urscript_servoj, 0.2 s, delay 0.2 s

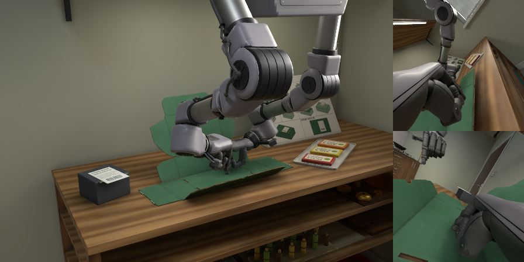R joints -2 -2 69 67 -79 -100, 294 -39 12, -10 50 -86, 16 86 48, 0, tips 21 44 80, 21 49 125, 5 44 74, -11 40 66, -27 37 60. L joints -49 5 119 76 -57 -112, 131 96 110, 32 -37 -87, -20 87 -44, 0, tips 23 -46 82, 20 -46 124, 5 -43 74, -11 -40 66, -27 -37 61. Torso joints 611. Base. Camera -748 745 525, 81 -52 -27, -54 -84 -3
servoj([-0.0294, -0.0379, 1.2015, 1.1630, -1.3848, -1.7490]) # right
rq_move(255) # right
set_thumb([0.021, 0.044, 0.080]) # right
set_index([0.021, 0.049, 0.125]) # right
set_middle([0.005, 0.044, 0.074]) # right
set_ring([-0.011, 0.040, 0.066]) # right
set_little([-0.027, 0.037, 0.060]) # right
servoj([-0.8572, 0.0959, 2.0814, 1.3234, -1.0013, -1.9461]) # left
rq_move(255) # left
set_thumb([0.023, -0.046, 0.082]) # left
set_index([0.020, -0.046, 0.124]) # left
set_middle([0.005, -0.043, 0.074]) # left
set_ring([-0.011, -0.040, 0.066]) # left
set_little([-0.027, -0.037, 0.061]) # left
set_torso([0.611])
set_base([0.000, 0.000, 0.0000])

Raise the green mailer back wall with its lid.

servoj([-0.0198, -0.0456, 1.1664, 1.1478, -1.3597, -1.7718]) # right
set_thumb([0.021, 0.045, 0.080]) # right
set_index([0.020, 0.040, 0.122]) # right
servoj([-0.7317, 0.0228, 1.8045, 1.4251, -0.9952, -2.2494]) # left
set_thumb([0.021, -0.044, 0.080]) # left
set_index([0.020, -0.047, 0.125]) # left
set_middle([0.005, -0.044, 0.074]) # left
set_little([-0.027, -0.037, 0.060]) # left
set_torso([0.610])
set_base([0.000, 0.000, 0.0001])
